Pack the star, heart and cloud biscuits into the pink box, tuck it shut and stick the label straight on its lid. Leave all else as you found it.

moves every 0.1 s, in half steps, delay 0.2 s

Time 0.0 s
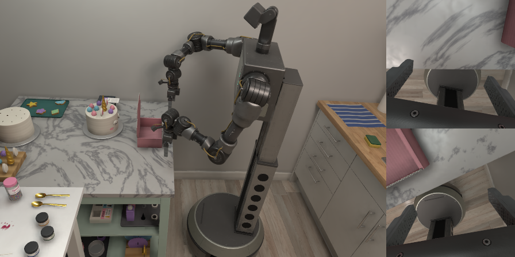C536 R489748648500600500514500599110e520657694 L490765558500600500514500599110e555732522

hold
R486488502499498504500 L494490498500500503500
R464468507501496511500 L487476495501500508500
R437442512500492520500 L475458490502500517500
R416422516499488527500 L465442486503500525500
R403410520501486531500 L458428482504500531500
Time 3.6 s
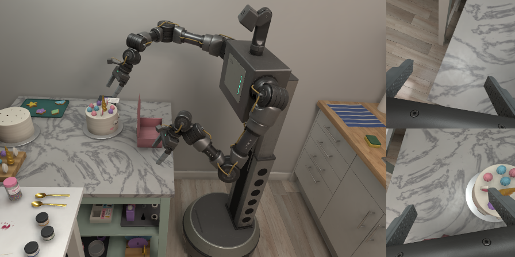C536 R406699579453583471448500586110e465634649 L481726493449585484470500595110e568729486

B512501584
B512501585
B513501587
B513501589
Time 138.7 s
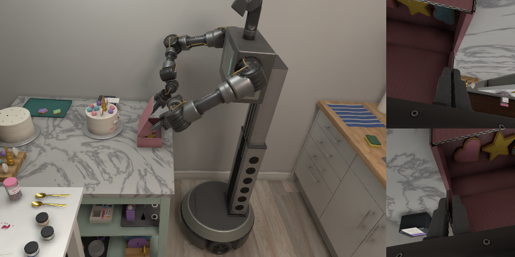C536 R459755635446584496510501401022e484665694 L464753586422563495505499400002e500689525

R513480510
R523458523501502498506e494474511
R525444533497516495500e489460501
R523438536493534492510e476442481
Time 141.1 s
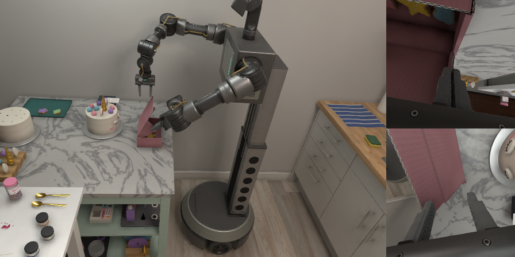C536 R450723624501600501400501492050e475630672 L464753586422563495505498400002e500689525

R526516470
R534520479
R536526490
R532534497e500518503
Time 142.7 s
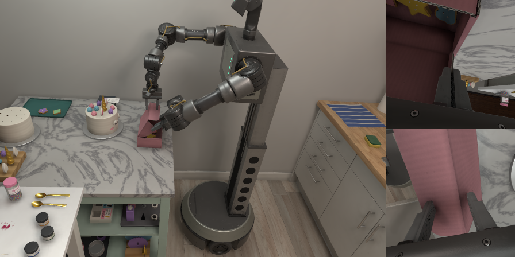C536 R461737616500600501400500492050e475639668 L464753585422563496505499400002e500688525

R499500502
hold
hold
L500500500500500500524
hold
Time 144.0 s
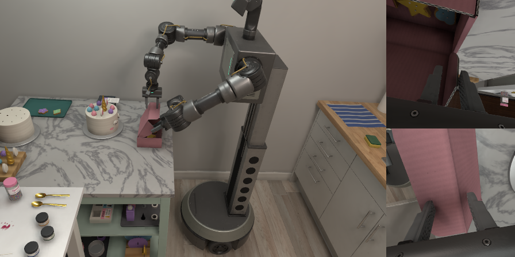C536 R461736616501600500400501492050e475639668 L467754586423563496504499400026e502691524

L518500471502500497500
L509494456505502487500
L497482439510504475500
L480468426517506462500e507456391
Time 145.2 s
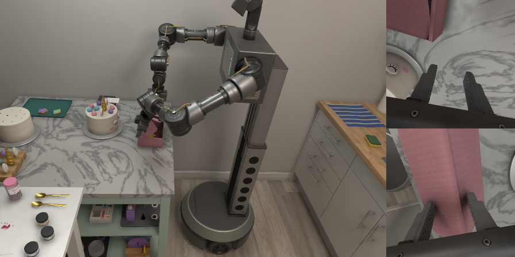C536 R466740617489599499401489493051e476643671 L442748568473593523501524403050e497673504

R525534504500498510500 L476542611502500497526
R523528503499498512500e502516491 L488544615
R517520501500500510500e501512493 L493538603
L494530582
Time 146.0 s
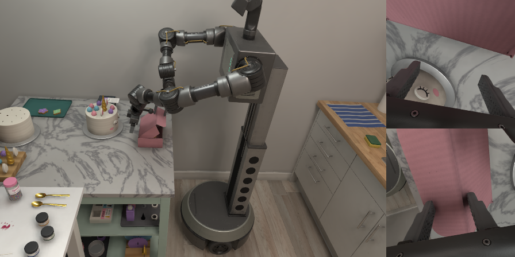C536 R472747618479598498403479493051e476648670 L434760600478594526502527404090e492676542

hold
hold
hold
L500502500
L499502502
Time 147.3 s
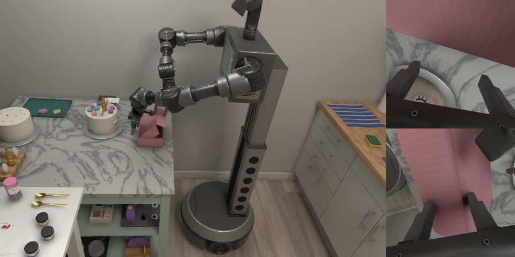C536 R472747617479598498402479492051e476648670 L435768604479594526501526404090e494678550

R488518499500500520500 L522520507
R487522497498500522500 L516506500
R484522495498502519500
R484522498
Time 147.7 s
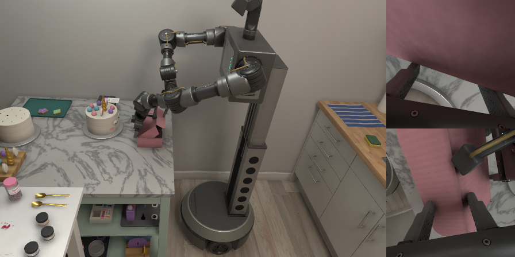C536 R471750617469595497405469493051e477651669 L439773606478594526501527404090e496682551

R487524500499500507500
R490522500501500506500
R493524499499502507500
R496522499499502507500
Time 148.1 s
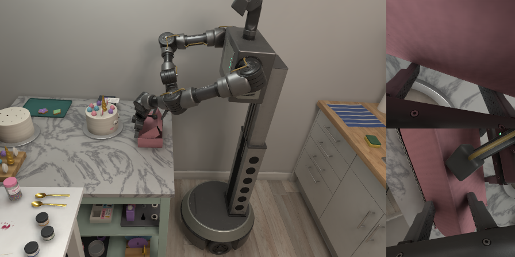C536 R469754617464593497407464493051e477655668 L439773606478594526501527404090e496682551

R497524500498502506497
R499526502499500504509
R500526500
R503526500e503514492
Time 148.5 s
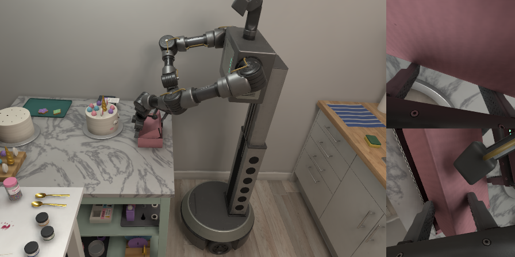C536 R469758617460591497409460494049e478659667 L439773606478594526501527404090e496682551

R504524501
R502516501
hold
R497504500
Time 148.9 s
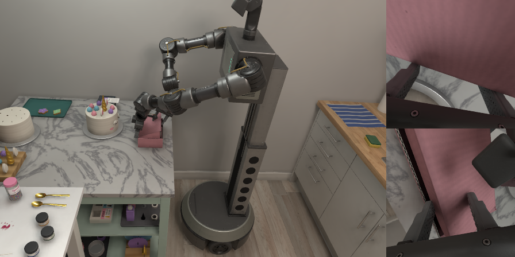C536 R470762617459591497409459494051e479662667 L439774606478594526501527404090e496683550

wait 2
R506500502500500500504
R516498502500500500507
R523498503
R524496501
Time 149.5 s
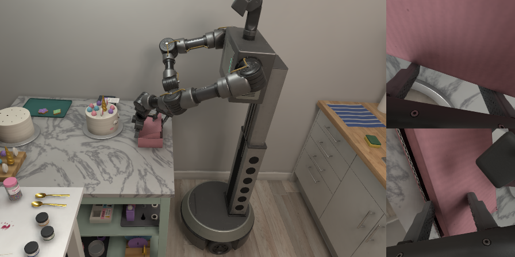C536 R471762618459591497409459494054e479662666 L440774606478594526501527404090e496683550

R526500500
R524506499
R517518501
R512528501
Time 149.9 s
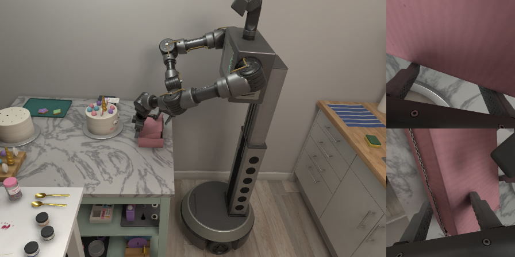C536 R476762618459591497409459494059e479663665 L440774606479594526501527404090e496683551

R509532502
R506530502
R503524502
R502522501
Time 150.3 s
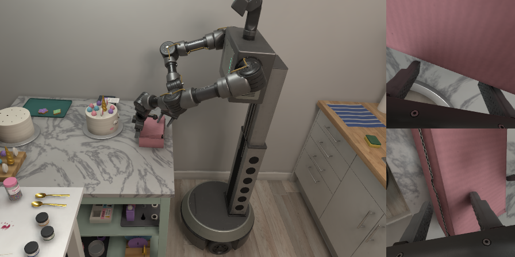C536 R478767618459591497409459494059e481668665 L440774606479594526500527404090e496683551

R502520501
R502518501
R500512503
hold
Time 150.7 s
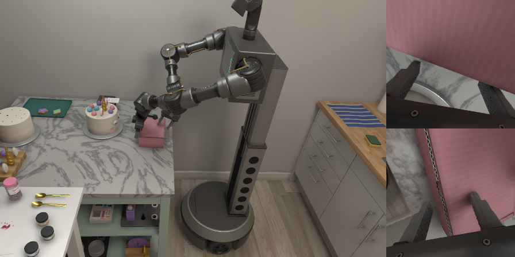C536 R478771618459591497409459494059e482671666 L440774606479594526500527404090e496683551

hold
R500496500 L495480496
R500486500 L490456490498500499500
R500468500 L494428475492496494500
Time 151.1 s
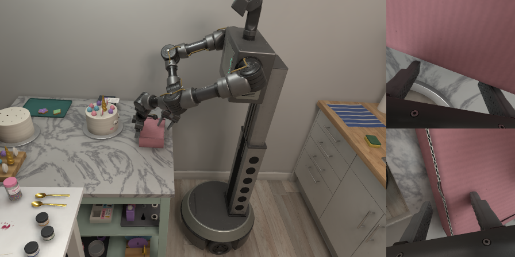C536 R478772618459591497409458494059e482671666 L440774606479594526500527404090e496682550

R497454500 L510412462485492486460
R490450503497506495500 L525402451482488481460
R478454508493516487495 L541404454480486480460
R456464521487532475500 L550408455479486478500e479444488
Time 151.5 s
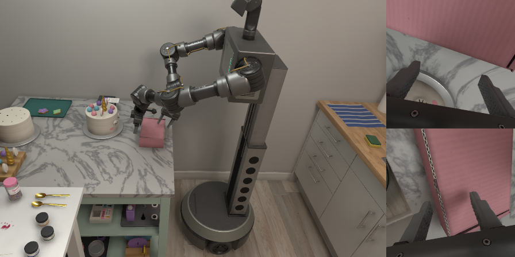C536 R478765618459591497409459494058e480666667 L440758600483597519506520402090e491673543

R435474531480544464493 L552416462480488480460e474426495
R421480540472550461500 L543432468484490482460e472412496
R412480538466550463496 L534452476485492486460e481422498
R398482517459550468500 L520474485492494491460
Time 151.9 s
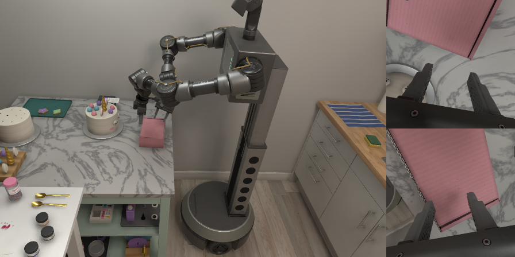C536 R468758623477597494405479521050e480659682 L449740592495600505516506402050e486659540

R387486492454552471497 L509490495497498495460
R393500472449550478500
R403514462445548482496 L500500497
R424522461443546486500
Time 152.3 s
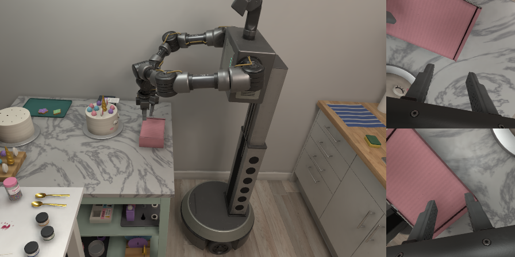C536 R447755625493595470418511555043e482662691 L453735590500600500519500402050e485654541

R438520462439546488497 L502500501500500500472
R448516469437546489500 L502500501
R452512480439544490497
R457506497439546493500
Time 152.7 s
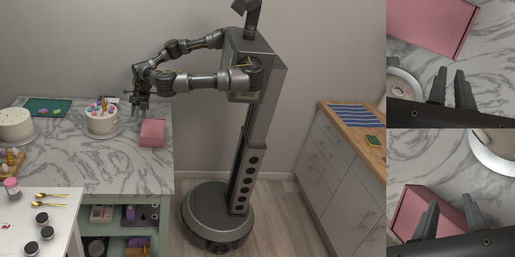C536 R431758617487576437441545567036e488677690 L453736589500600500519500402003e485654541

R459502514439548493497
R464500540439550493500
R466496563442552496500
R468496587444556497500
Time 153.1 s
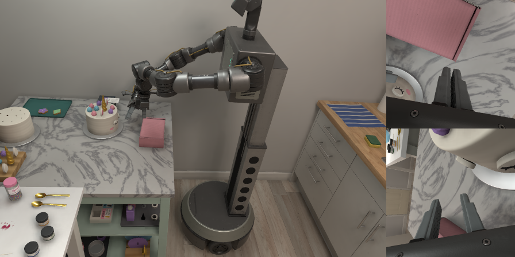C536 R421759619466546418466575557030e499692691 L453736589500600500519500402003e484654541

R468490597448558498500
R466488598452562500500
R465482597453564501500
R470480606457564499500e563548494
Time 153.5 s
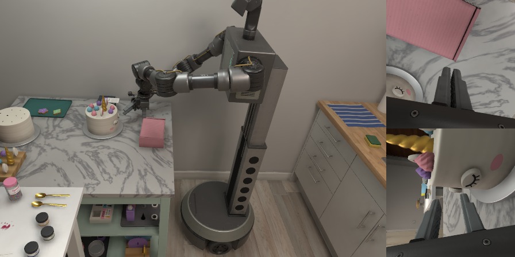C536 R414757637435517426485593534030e513706694 L453735589500600500519500402003e484654541

R478480625461564498500e561540500
R484484637468560498500e553530504
R488492633475554496500
R491496605482540494500
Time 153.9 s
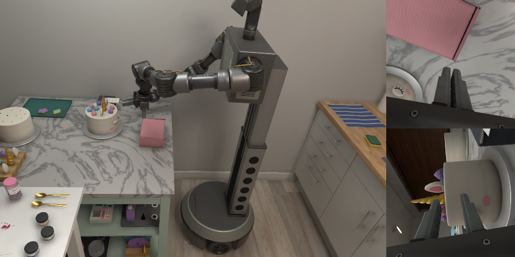C536 R408754661409500458496599510030e525714694 L453735589500600500519500402003e484654541

R495498565489524494500
R496500528
R498502506498504499500
hold
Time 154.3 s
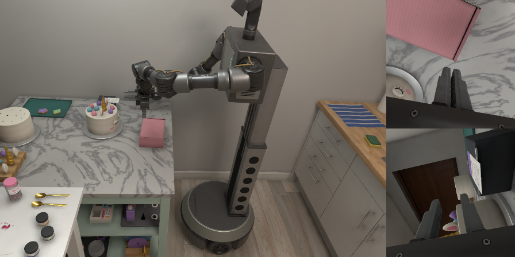C536 R407753681402500481500600500030e529716695 L453735589500600500519500402003e484654541

hold
hold
hold
hold
L501498498
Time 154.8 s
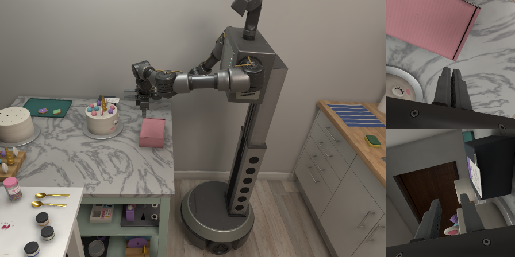C536 R407753681402501482501600500030e529716695 L453736589500600500519500402003e484654541

hold
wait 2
R500504500 L500504500
R500516500e498516499 L500518500e500516500
R500534500e498534499 L502534501e500532500
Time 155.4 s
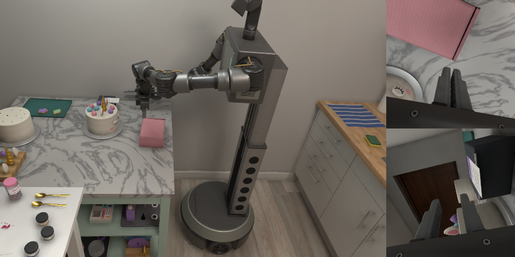C536 R407753680402501482501600500030e528716695 L453735589500600500519500402003e484654541

R500548500e498544499 L500548500e500546500
R500550500e497544495 L500550500e500548500
R500546500e497542495 L500548500e500546500
R500534500e502540504 L500534500e498536499
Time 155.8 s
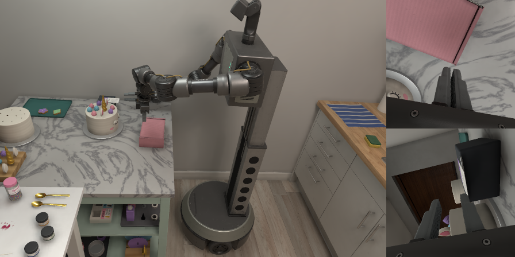C536 R407763680402501482501600500030e528723694 L453746589500600500519500402003e485662541

R500516500e505530509 L501516498e498522499
Re504514508
hold
hold
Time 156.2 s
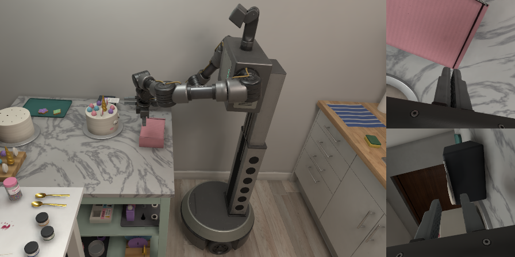C536 R406767681402500482501600500030e529729695 L453749589500600500519500402003e484667541

L500502500
hold
R491500498500500500496
R475498496
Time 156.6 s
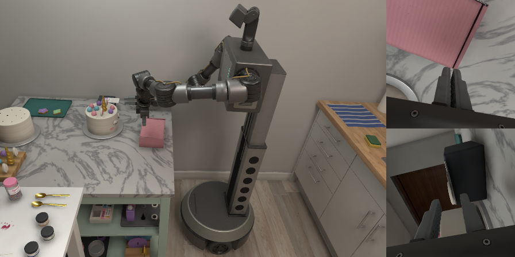C536 R407767681402501482501600500030e528729695 L453749589500600500519500402003e484667541

R461496495500500503500
R457500494500500503496
R459502494500500500500
R464500497500500500496
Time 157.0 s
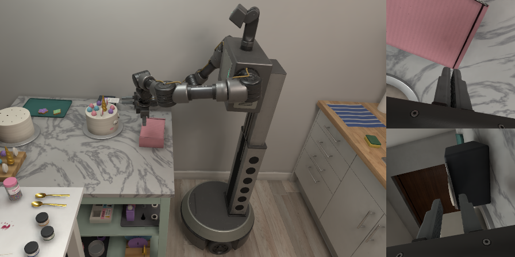C536 R400766680402499482499600500022e520726689 L453749589500600500519500402003e484667541

R472498501
hold
hold
hold
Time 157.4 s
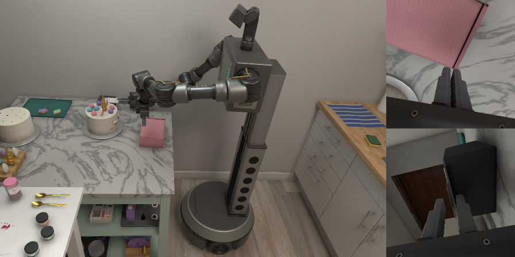C536 R394766679402499482499600500018e510720683 L453749589500600500519500402003e484667541

R500500500500502500496
hold
R500500500500500500496
R500498500
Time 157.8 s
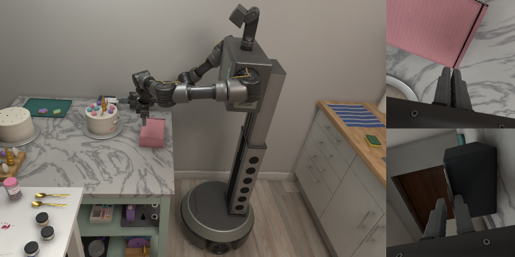C536 R394767679402499482499600500014e510721683 L453749589500600500519500402003e484667541

R500498500500500500497
hold
R500500500500500500497
hold
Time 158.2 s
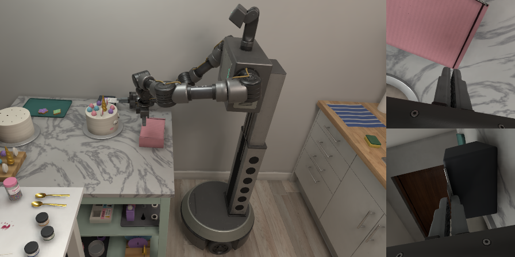C536 R394766679402499482499600500005e510721683 L453749589500600500519500402003e484667541

hold
hold
R502478501500502500500
R506456499500506500500
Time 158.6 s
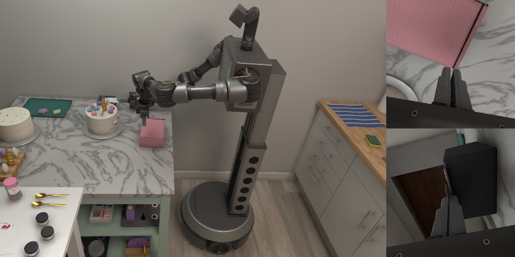C536 R394766679402499482499600500000e510721683 L453749589500600500519500402003e484667541

R515438494500508500500
R529436482500510500500
R551442461500512500500e573534530
R572456437500514500500e578538508
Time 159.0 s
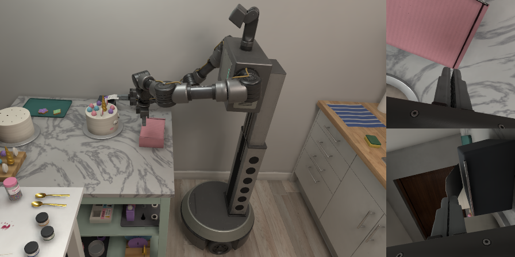C536 R397756678401500488500600500000e523727692 L453749589500600500519500402003e484667541

R586466423499514502500
R588470424499514502500
R589476422499510502500
R592482422502506501500
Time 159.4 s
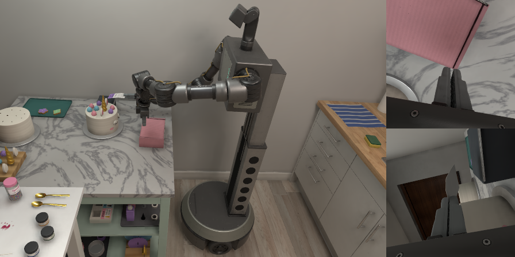C536 R413748664400500497500600500000e539735691 L453749589500600500519500402003e484667541

R592492425502502501500e565524469
R593498423500496503500
R592504425499494502500
R594506422499492502500
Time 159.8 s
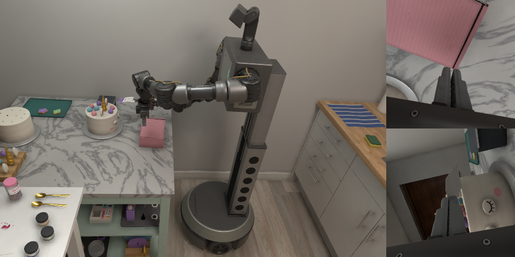C536 R432746649400500499500600500000e553740684 L453749589500600500519500402003e484667541

R594506422500492500500
R593506423502492501500e563508478
R595508424500490500500
R594508426499490502500
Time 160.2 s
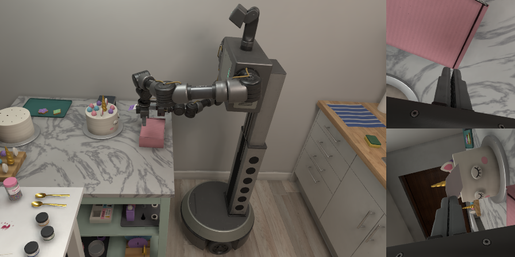C536 R451747632400500493500600500000e567743679 L453749589500600500519500402003e484667541

R592508425499492502500
R587512428500492500500
R561526441500494500500
R531540461
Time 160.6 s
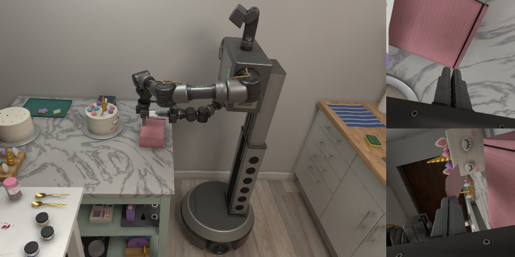C536 R470749617401500487500600500000e580743673 L453749589500600500519500402003e484667541

R506546479502498501500
R496542489500498500500
R491538495
R494532495e485502490
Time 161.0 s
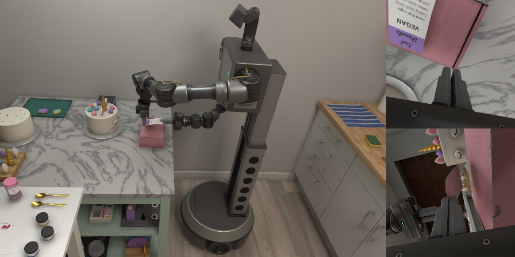C536 R474758612401499485499600500000e582743668 L453749589500600500519500402003e484667541

R495520496
R498508499
R500502500
hold
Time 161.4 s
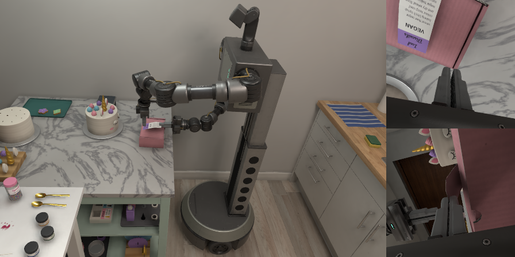C536 R473762611401499485499600500000e580743667 L453749589500600500519500402003e484667541

hold
L502510527e501492528
L504522554e502486560
L504532579e507488592
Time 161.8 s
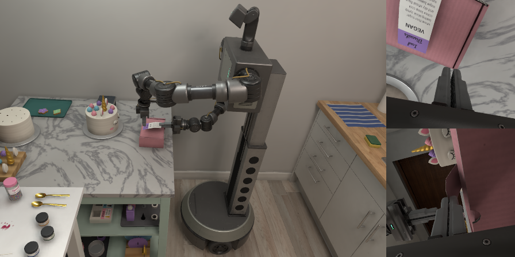C536 R473762611401500485499600500000e580743667 L453750591500600500519500402003e484667542

L505542588499498502500e516496606
L503552574e523508597
L501560551
L499552524
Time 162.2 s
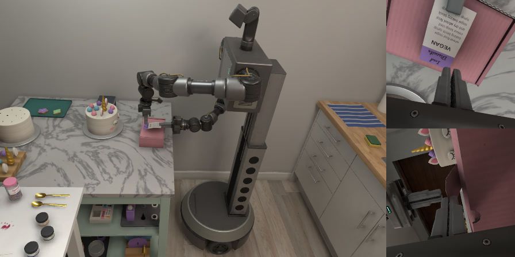C536 R473762611401500485500600500000e580743667 L454758607500600499520499402003e488666562

L499540512
L498528503
L500520503
L502508501
